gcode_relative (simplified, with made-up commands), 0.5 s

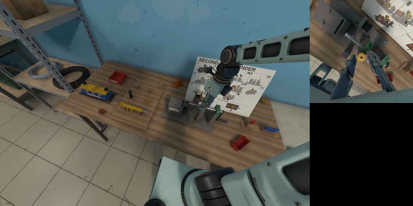R 410 27 157, 1 -1 -100, 81 -59 1, 36. Base. Camera -11 161 641, 56 21 -80, 34 -94 0

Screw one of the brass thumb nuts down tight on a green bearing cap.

G91 G1 X-0.2 Y0.1 Z0.3 A0.1 B0.4 C60.1 S36.2
